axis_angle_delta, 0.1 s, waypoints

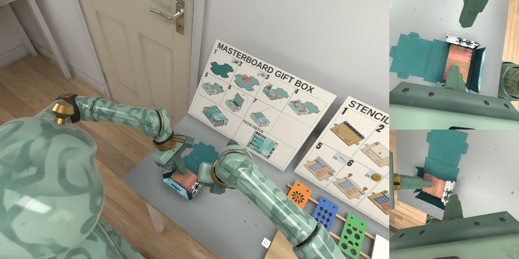R 451 -85 69, 5 26 -96, 51 -83 -20, 0. L 451 11 30, -1 -51 -86, -100 0 1, 0. Base. Camera 176 -185 748, 49 30 -82, 59 -81 6

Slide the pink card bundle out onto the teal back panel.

right position: 0.0 -1.0 -1.5; rotation: -0.08 0.28 -0.96 21.5
left position: 0.0 0.0 -0.7; rotation: 0.96 0.28 0.05 0.5
base: 0.0 0.0 0.0
